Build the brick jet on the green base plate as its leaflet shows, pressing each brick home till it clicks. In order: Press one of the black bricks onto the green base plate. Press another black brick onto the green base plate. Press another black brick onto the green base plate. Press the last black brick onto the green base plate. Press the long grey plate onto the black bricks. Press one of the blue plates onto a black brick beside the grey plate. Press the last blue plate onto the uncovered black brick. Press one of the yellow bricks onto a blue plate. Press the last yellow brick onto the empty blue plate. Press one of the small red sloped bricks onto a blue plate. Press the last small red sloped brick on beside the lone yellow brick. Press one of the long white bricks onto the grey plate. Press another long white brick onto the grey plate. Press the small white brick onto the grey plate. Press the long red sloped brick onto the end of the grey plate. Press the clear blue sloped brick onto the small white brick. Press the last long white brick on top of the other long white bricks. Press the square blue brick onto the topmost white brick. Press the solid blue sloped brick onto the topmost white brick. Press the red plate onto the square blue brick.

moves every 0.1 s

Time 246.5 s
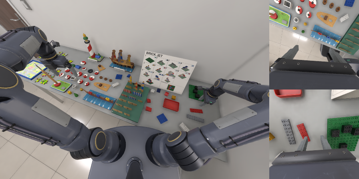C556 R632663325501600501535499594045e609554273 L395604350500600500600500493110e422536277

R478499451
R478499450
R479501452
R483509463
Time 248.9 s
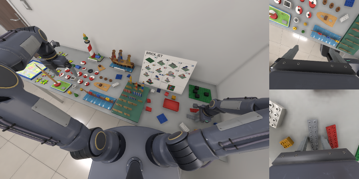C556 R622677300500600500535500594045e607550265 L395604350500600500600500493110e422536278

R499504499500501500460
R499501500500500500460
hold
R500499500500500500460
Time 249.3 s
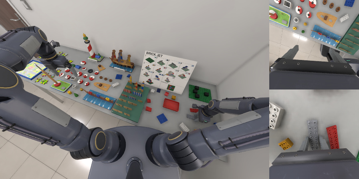C556 R621678301500600500536500593031e608550266 L395604350500600500600500493110e422536278

R500499499500500500469
hold
hold
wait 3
R500494500
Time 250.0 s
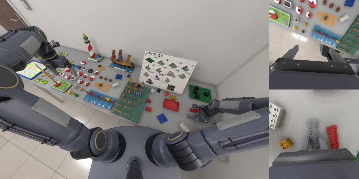C556 R621678301500600500536500593031e607550266 L395604350500600500600500493110e422536278

R501489501
R505487509
R511489520
R518490532
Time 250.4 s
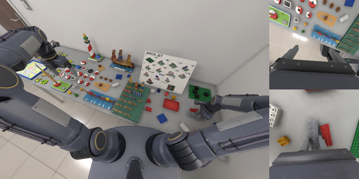C556 R625673306500600500536500593031e607549266 L395604351500600500600500493110e422536278

R523491540
R525491544
R525491544
R526491545
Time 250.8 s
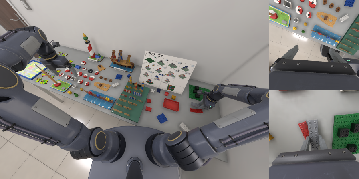C556 R635670325500600500536501593031e611555273 L395604350500600500600500493110e422536277

R526492545
R526492546
R526492545
R525493543501499500500
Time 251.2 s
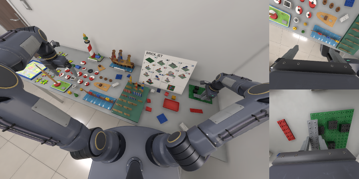C556 R647667343499600499536501593031e615566283 L395604350500600500600500493110e422536277

R524494542
R520497535
R514500524
R508505512
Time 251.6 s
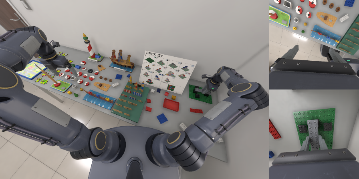C556 R654666356499600500535500594031e616578293 L395604350500600500600500493110e422536277

R503509505
R501507501
hold
R500499499
hold
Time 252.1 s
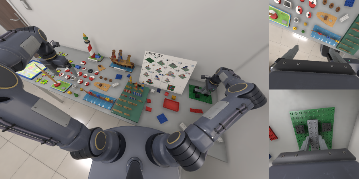C556 R655669357500600500535500594031e617581295 L395604350500600500600500493110e422536277

hold
hold
R499498499
hold
hold
R499499499
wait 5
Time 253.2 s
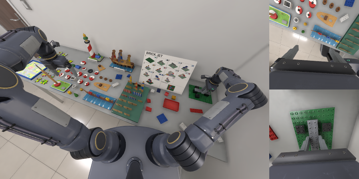C556 R655669357500600500535500594031e616581295 L395604350500600500600500493110e422536277

R499502499
R499505499
R500506499
R500504499
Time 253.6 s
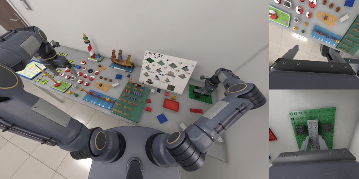C556 R655671357499600500535500594031e617582295 L395604350500600500600500493110e422536277

R500502499
R499503499
R499507499
R498512498
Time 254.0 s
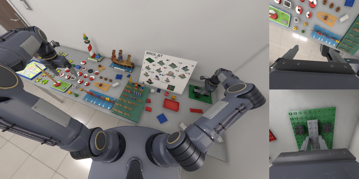C556 R655671357500600501535499594031e617582296 L395605350500600500600500493110e422536277

R498515498
R498516497
R498515497
hold
hold
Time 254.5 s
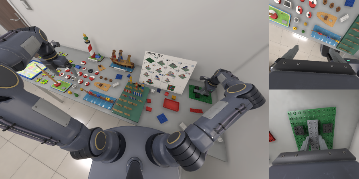C556 R655672358500600501535499594031e618583296 L396605351500600500600500493110e423536278

R498508498
R499501499499500500510
R499500499499500500509
hold
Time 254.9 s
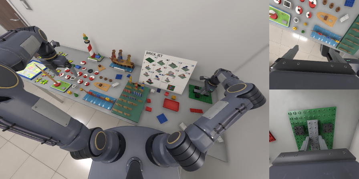C556 R655672357500600501535499594031e617582295 L395604350500600500600500493110e422536277

hold
hold
R500498499
R500497499
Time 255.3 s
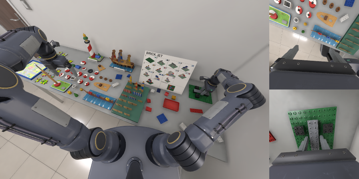C556 R654672357500600500535500594040e617582295 L395604350500600500600500493110e422536277

R499492499
R497486498
R487485492500503500500
R475488485500506500538
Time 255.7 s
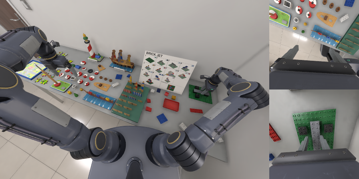C556 R651667355500600500538500593040e616578294 L395604350500600500600500493110e422536277

R462493477500509500500e492466481
R454497472500510501500
R451500470500511501500
R448500469500512500500
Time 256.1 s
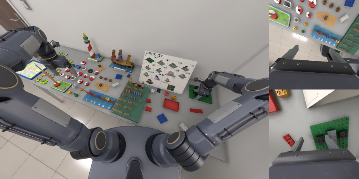C556 R632666344500600501551499586078e611563285 L395604350500600500600500493110e422536277

R448500470500512500500
R448500470499512501500
R449501469499512501500
R449501469500511501500
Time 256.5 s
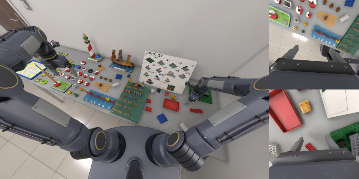C556 R611667332500600500565500576078e603551280 L395604350500600500600500493110e422536277

R448500469500511500500
R448500469500512500500
R448501470499512501500
R449501470499512501500
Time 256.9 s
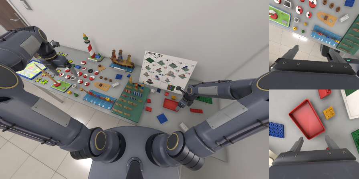C556 R589667320500600500577500564078e594544277 L395604350500600500600500493110e422536277

R449501470500512501500
R449501470500512500500
R450500470500512500500
R451500470500512501500
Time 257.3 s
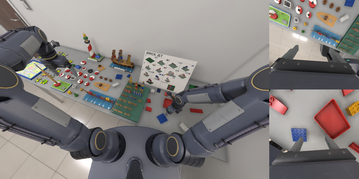C556 R567667308500600501587499550078e585539277 L395604350500600500600500493110e422536277

R458502474500510501500
R466504480500508501500
R480508488500505500500
R492511494499503500500
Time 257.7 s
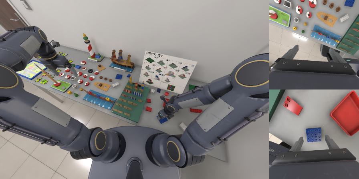C556 R556670302500600501591499541078e576538282 L395604350500600500600500493110e422536278

R498508498
hold
hold
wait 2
R501500500
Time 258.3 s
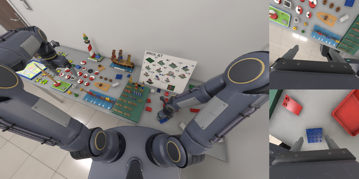C556 R555671302500600500591500541078e575539285 L395604350500600500600500493110e422536277

hold
R501500499
R501500499
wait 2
R501503499
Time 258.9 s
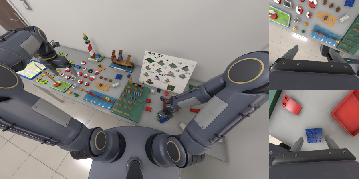C556 R556671302500600500591500541078e575539285 L395604350500600500600500493110e422536277

R502507498
R502512497
R502514497e485507521
R501512498e485507518
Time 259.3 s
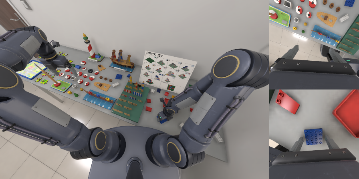C556 R556677301500600500591500541078e571541292 L395605350500600500600500493110e422536277

R501508499501500500460e487504512
R500504500501500500460e491502507
R500501500500500500460e497501503
R500500500500500500460
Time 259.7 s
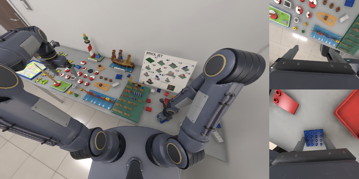C556 R556678301500600500591500541063e567542295 L395604350500600500600500493110e422536277

R500500499500500500460
R500500499500500500490
R500500499500500500490
R500500499500500500490
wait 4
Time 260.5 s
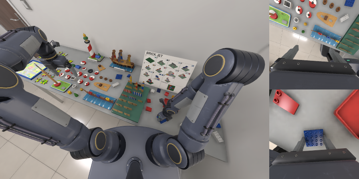C556 R556678301500600500591500541063e567542295 L395604350500600500600500493110e422536277

R501494500
R504487500500501500500
R515484505500503501500
R527485509500505501500
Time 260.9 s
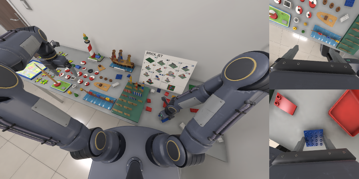C556 R560673303499600500592500538063e576540288 L395604350500600500600500493110e422536277

R539486515500507500500
R547488519500509500500
R552491522500510500500
R553494524501511500500
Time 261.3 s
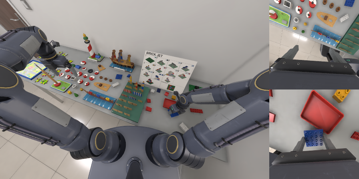C556 R580669311499600500597501525063e588540276 L395604350500600500600500493110e422536278

R550496525501510499500
R549497527500510499500
R549497530500511499500
R547497530500511500500
